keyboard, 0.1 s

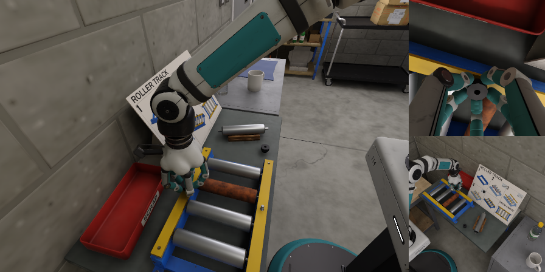R -69 444 347, 0 100 0, 82 0 58, 27, tips 0 -21 147, 21 -7 147, 12 18 147, -13 17 147, -20 -7 147. Base. Camera 527, -3 63 77, 100 5 0

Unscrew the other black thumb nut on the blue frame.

> a1 q11 x16 thumb 0 5 -2 index -7 2 -3 middle -4 -6 -3 ring 4 -5 -3 little 5 2 -3
